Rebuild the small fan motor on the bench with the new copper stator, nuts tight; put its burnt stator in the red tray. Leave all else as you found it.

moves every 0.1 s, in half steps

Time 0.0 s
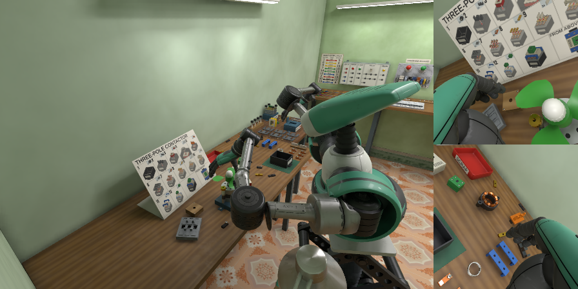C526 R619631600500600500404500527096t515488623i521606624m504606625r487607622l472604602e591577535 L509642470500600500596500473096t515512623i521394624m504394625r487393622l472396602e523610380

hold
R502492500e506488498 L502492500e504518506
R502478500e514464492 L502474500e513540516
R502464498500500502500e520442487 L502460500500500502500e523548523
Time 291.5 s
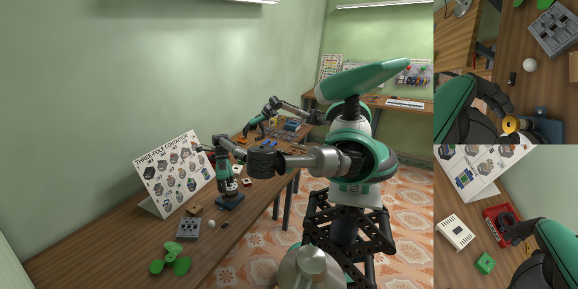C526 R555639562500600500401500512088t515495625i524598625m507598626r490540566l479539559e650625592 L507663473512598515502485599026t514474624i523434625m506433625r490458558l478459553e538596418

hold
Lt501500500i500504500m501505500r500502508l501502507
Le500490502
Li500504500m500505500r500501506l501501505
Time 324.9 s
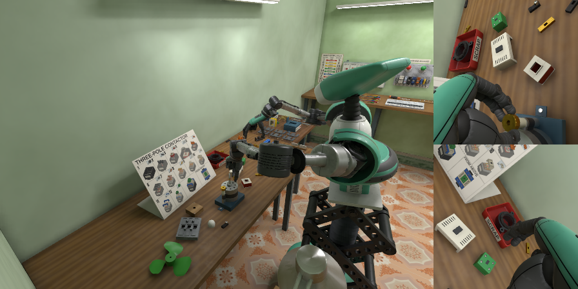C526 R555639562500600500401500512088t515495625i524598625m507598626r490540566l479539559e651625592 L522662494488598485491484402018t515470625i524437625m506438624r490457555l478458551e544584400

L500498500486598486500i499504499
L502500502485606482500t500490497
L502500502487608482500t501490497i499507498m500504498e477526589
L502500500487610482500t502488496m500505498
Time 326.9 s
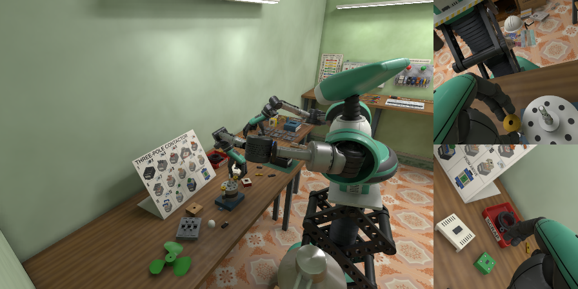C526 R555639562500600500401500512088t515495625i524598625m507598626r490540566l479539559e650625592 L523662494488598485403491521022t513473624i524435625m506437624r490457555l478458551e539595438

L498498496515390518500e492486396
L498496498515388518500
L500496500515388518500e508480392
L500498500517388517500
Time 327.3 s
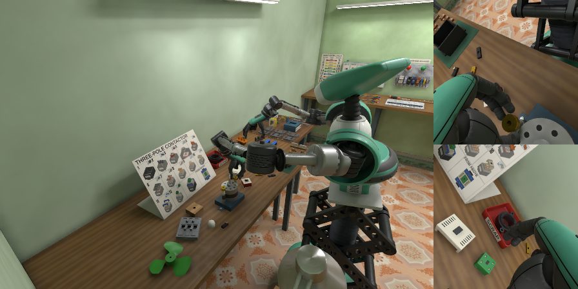C526 R555639562499600500401500512088t515495625i524598625m507598626r490540566l479539559e651625592 L523662494487598484418480446024t514473624i524434625m506436624r490457555l478458551e538592418

L500498498517390517500e521472407
L500500498517394515500i500499500m500499501r500502504l500501503
L500498500515402516500m500498501r500501503
L500498500514412514500m500498501
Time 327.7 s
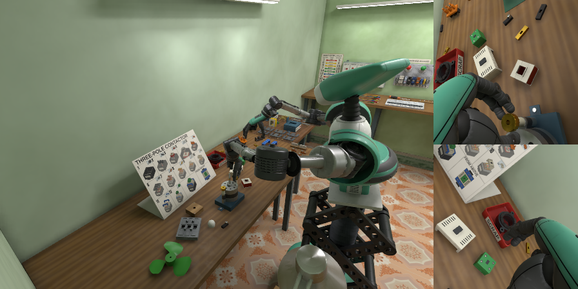C526 R555639562500600500401500512088t515495625i524598625m507598626r490540566l479539559e650625592 L522662494488598484480482404025t514473624i524433625m506435625r490458558l478459553e543586402

L502498500512420512500r500500502l500500502e513480478
L504500500510420512500l501502503e503510482
Re500496500 L502500500510416514500m500499500r500503504l501502503e498524494
L498500500512412514500r500502504l501501503
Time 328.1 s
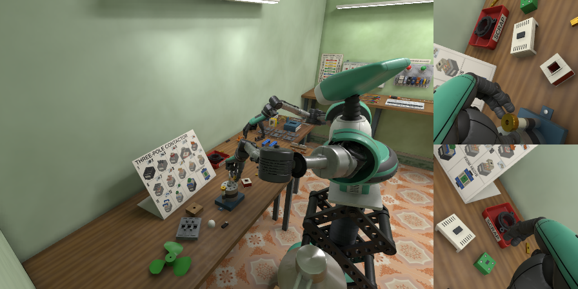C526 R555639562500600500401500512088t515495625i524598625m507598626r490540566l479539559e650625592 L523662493488598484538490408025t514473624i524433625m506434625r490459561l478461556e544586398

L498498502513406516500l501501502
L500498502513398516500r500500502l500500502
L500500502513392518500r500500502l500500502e475506583
L500500502513390518500
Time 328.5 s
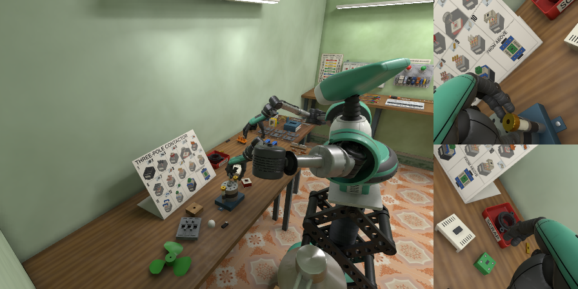C526 R555638562499600500401499512088t515495625i524598625m507598626r490540566l479539559e650625592 L523662494488598485589504454026t514473624i524433625m506433625r490460564l478461559e540588408

L498500502513390518500r500500502e484510611
L500498500513390518500
L502500500513390518500e502498610
L504504498513390516500t501500500e514472612
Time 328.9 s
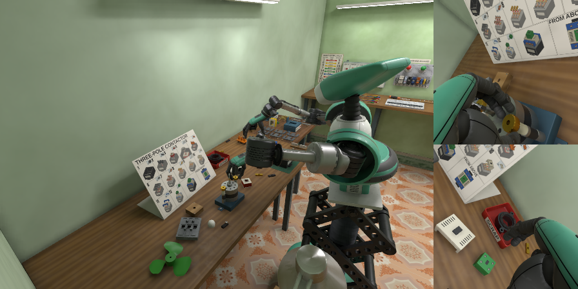C526 R555638562499600500401499512088t515495625i524598625m507598626r490540566l479539559e651624592 L522662494488598486597515521026t514474624i524433625m506433625r490460566l478461559e538590430

L500498500511388516500e526454609
L500496500510392514500e527468591
L502496500510408514500e520488561
L502496500510424512500
